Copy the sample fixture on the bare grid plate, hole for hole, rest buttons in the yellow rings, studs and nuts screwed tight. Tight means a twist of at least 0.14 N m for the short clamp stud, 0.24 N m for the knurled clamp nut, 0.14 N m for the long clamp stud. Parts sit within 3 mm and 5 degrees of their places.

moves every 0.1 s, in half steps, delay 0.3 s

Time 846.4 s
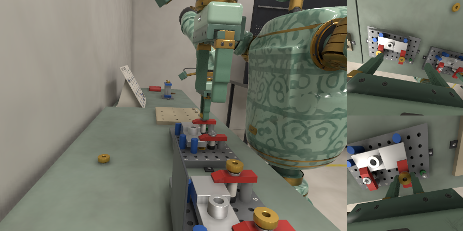C515 R530551435501600498499502600029e515460497 L515516341500600500490500600110e574477302

R494500507503546501500
hold
hold
R502498499500474500500
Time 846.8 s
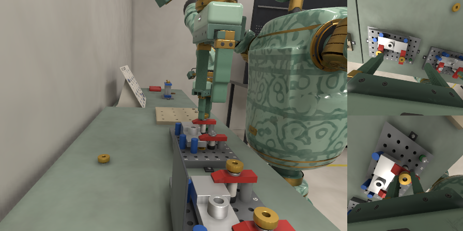C515 R530551435501600499568501573039e519452492 L515516341500600500490500600110e574477302

R502500499500430500500
R503500501500398500500
R500500500500388500500
R502500499500386500500
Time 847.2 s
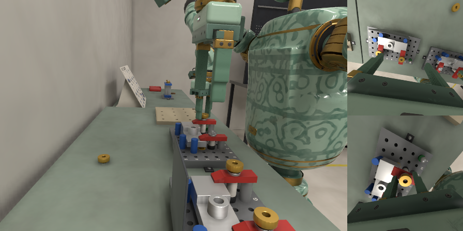C515 R529551436501600499568500573040e519452493 L515516341500600500490500600110e574477302

R502500499500388500500
R502500499500388500500e483546519
R500500500500386500500
R500500500500388500500
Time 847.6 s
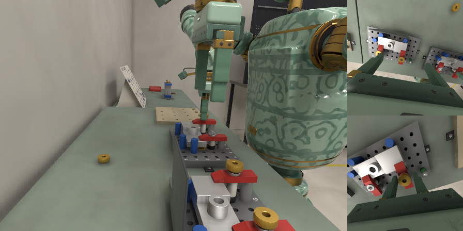C515 R529551436501600499497501600040e515460497 L515516341500600500490500600110e574477302

R502500499500388500500
R502500499500388500500
R502498499500386500500
R500498500500386500500
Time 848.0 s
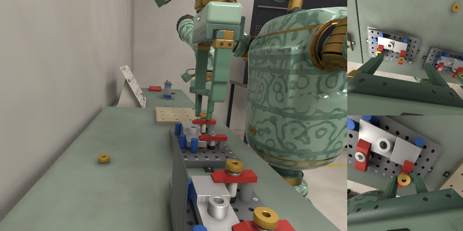C515 R529551436501600499425501567040e512469501 L515516341500600500490500600110e574477302

R501500502500388500500
R503500501500386500500e495546509
R502500499498388501500
R502500499498388501500
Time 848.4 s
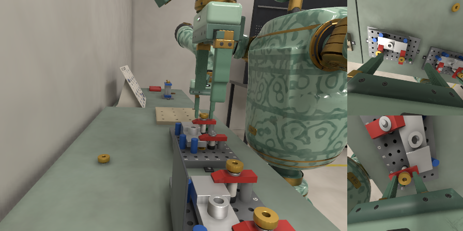C515 R529551436501600499400501491040e511476503 L515516341500600500490500600110e574477302

R500500500500386500500
R500500500500388500500
R502500499500386500500
R503500501500388500500e502542504
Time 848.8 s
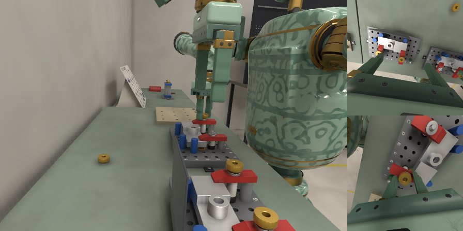C515 R529551436501600499439499421040e510485505 L515516341500600500490500600110e574477302

R503500501498386501500
R500500500498388501500
R502500499500388500500
R502498499500412500500
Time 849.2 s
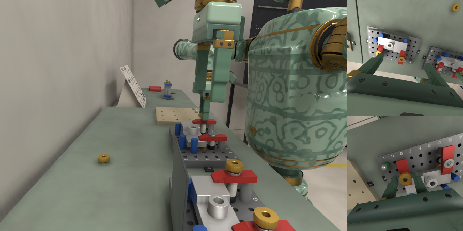C515 R529551436501600500517499401040e510493505 L515516341500600500490500600110e574477302

R502498499498456501500
Re503512501
R500500500
hold
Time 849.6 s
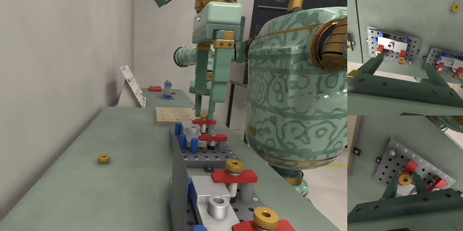C515 R529551436501600499580499440040e511500506 L515516341500600500490500600110e574477302

hold
hold
hold
R503500501
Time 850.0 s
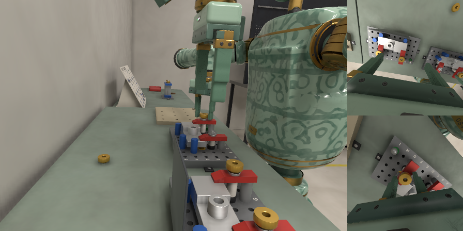C515 R529551436501600499583499444040e511502506 L515516341500600500490500600110e574477302

hold
hold
hold
R500500500500500500460
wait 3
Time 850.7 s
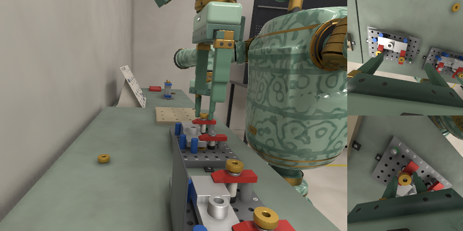C515 R529551436501600499583499444040e511502506 L515516341500600500490500600110e574477302

R502500499500524500500
R502500499500566500500
R501500502502598499500
R501500502502610499500
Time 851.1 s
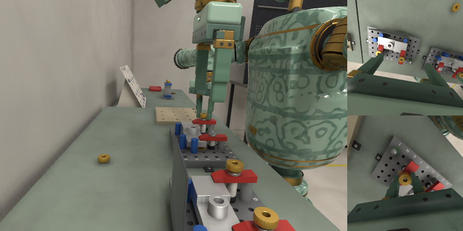C515 R529551436501600499582499443030e511502506 L515516341500600500490500600110e574477302

R501500502502612499500e496464497
R501500502502612499500
R501500502502612499500
R501500502502612499500
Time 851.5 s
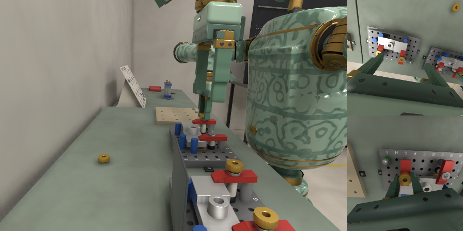C515 R529551436500600499527499404029e511495506 L515516341500600500490500600110e574477302

R501500502502612499500
R501500502502610499500e501468493
R501500502502610499500
R501500502501610497500
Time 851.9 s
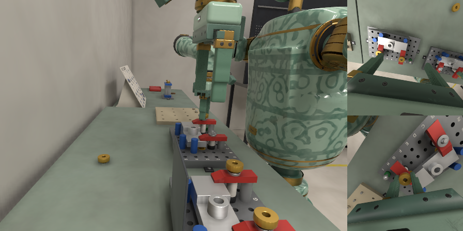C515 R529551436500600498448499415029e510487505 L515516341500600500490500600110e574477302

R501500502501610497500
R501500502502610499500
R499500503502612499500
R500500504501612497500
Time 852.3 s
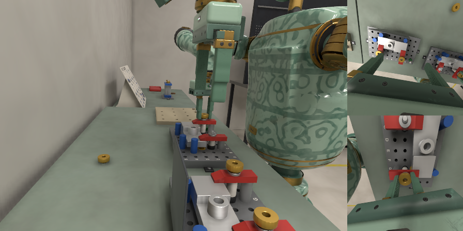C515 R529551435500600499403500478029e511480504 L515516341500600500490500600110e574477302

R500500504502610499500
R500500504502612499500e507468488
R500500504500614500500
R500500504500614500500
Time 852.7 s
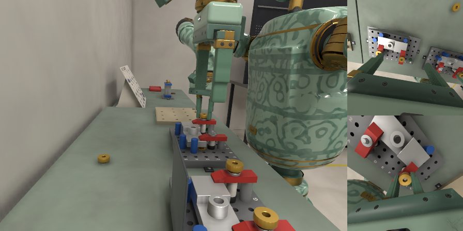C515 R530551435500600499416501554029e512471501 L515516341500600500490500600110e574477302

R500500504500586500500
R500500504500546500500
hold
hold
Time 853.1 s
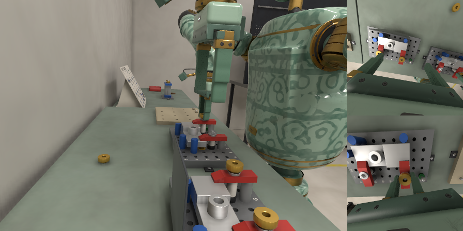C515 R530551435500600499480501598029e514464498 L515516341500600500490500600110e574477302

hold
R501500502
hold
hold
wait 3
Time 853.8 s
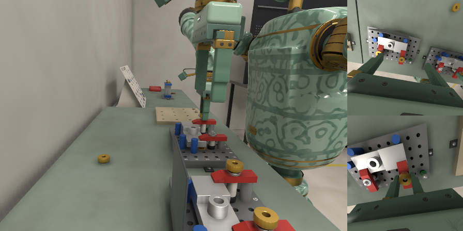C515 R530551435501600499491501600029e515461497 L515516341500600500490500600110e574477302

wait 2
R501500502500500500511 L481514516500498500500
R501496502 L458530533500494500460
R501474502 L435546550500492500460
R495450504 L421556562500490500460
R485438520 L411564569500490500474
R472442544 L409566569501490502500
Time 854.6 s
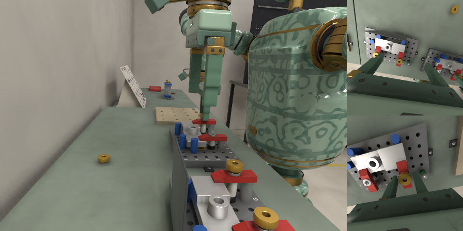C515 R530551435501600499492501600040e515461497 L511519344500600500489500599105e569478304

R461452563 L407566570501490502500
R454462572 L409564569499488503500
R450468577 L409564569500488504500
R447468580 L409566569500490504500
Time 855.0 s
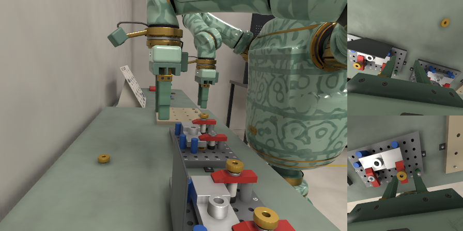C515 R526540440500600499491501600040e518455506 L493532357501600500481500598048e551481315

R444468584503500501500 L411564569501490502500
R446470583 L415560564501490502500
R452472576 L426558555500490504500
R457474569 L442558545500492504500
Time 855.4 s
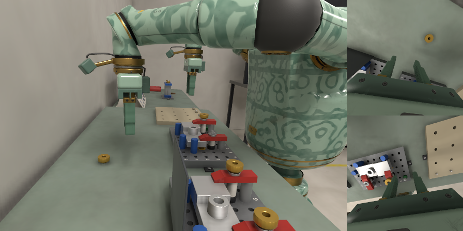C515 R516532455500600498491502600040e524454524 L474545371501600500474500596048e534488332

R466478554 L463552529500494504500
R476484538 L479544517499496503500
R487492519 L492526506
L496508502
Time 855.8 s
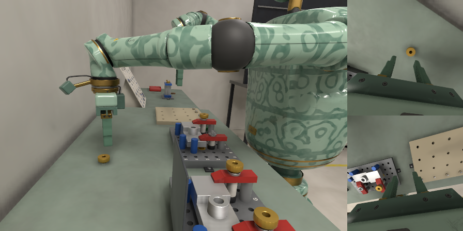C515 R506526471500600498491502600040e531456538 L458558382501600500467500594048e524496355

hold
hold
L503520501
L504540503
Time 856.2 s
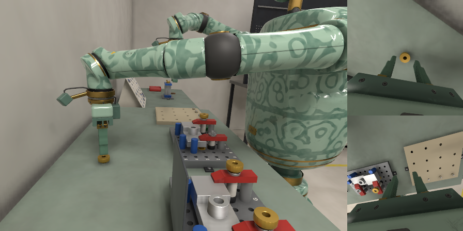C515 R502524477500600499491501600040e533457541 L456564385501600500466500594048e523499361

L504542503
L500528500501500502500
L500514500
hold
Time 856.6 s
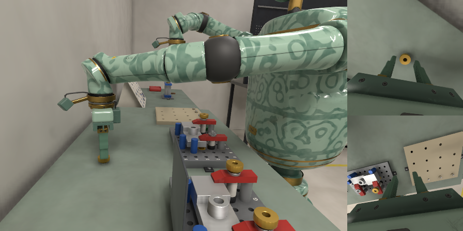C515 R502524477500600499491501600040e533457541 L456568385500600500466500594048e523502362

hold
L500498500500500500460
L502498499500500500460
L503498501500500500467
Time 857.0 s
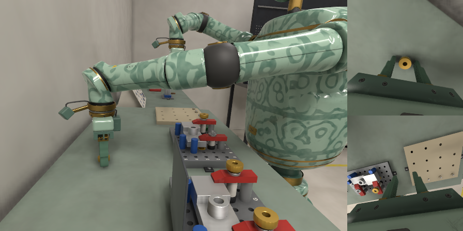C515 R502524476500600499491501600040e533457541 L456572385500600500466500594048e524504363

hold
L500498500
R501498502
hold
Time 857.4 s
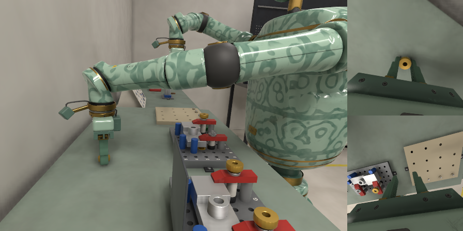C515 R502524476500600499491501600040e533457541 L456572385500600500466500594029e524504362

hold
hold
hold
hold
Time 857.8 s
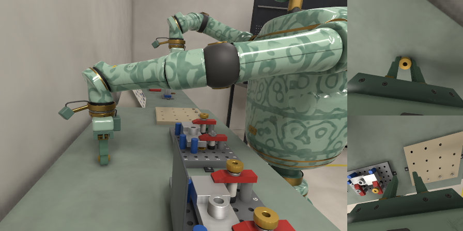C515 R502524477500600499491501600040e533457541 L456572385500600500466500594029e524504363

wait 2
L508468503
L516440506
L543434511
L575448518e519462418
L603460522
L619466528
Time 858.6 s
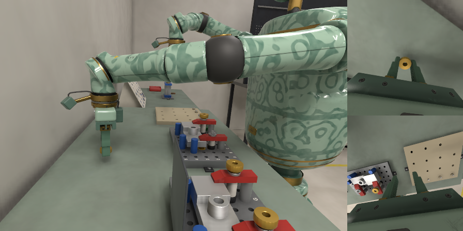C515 R502524477500600499491501600040e533457541 L458564386499600500466500594029e524501358

L630468532
L633466533
L634468532500498496500
L635468534
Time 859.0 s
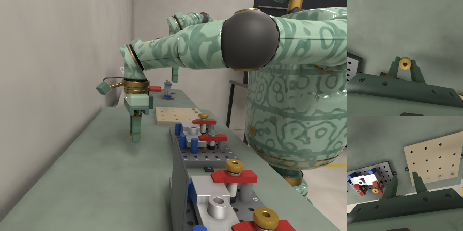C515 R502524477500600499491501600040e533457541 L479556391498600500466499594029e529494341

L633468533
L630470532498500496500
L617478527
L600486526
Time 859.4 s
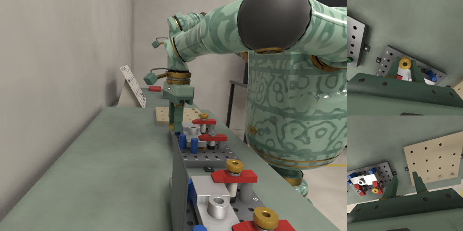C515 R502524477500600499491501600040e533457541 L506550398498600501465499594029e534486332

L572504517e494500510
L543522511
L520520504
hold
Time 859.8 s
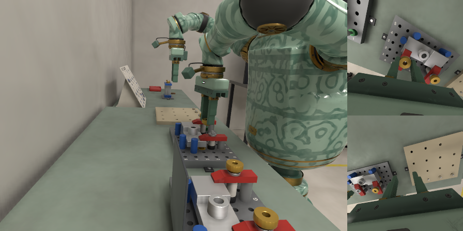C515 R502524477500600499491501600040e533457541 L528546404499600500465500594029e534479333

hold
hold
L501500502
L499506503
L497508504499500503500
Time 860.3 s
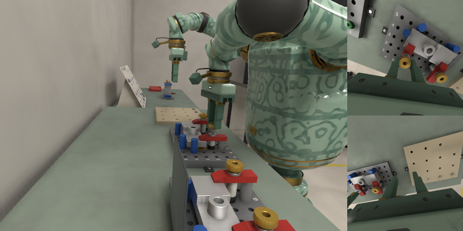C515 R502524477500600499491501600040e533457541 L532549405500600500465500594029e533482334

L499508503
L501508502
L502510499
L502508499
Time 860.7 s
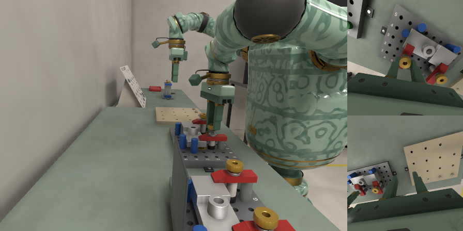C515 R502524477500600499491501600040e533457541 L531551406499600500465500594029e533483335

L499496503
L501494502
hold
hold
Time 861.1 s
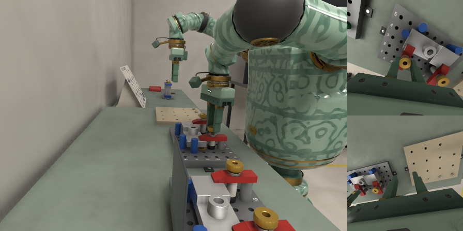C515 R502524477500600499491501600040e533457541 L531552406499600499465500594029e533484335

hold
hold
L500494500
L502490499
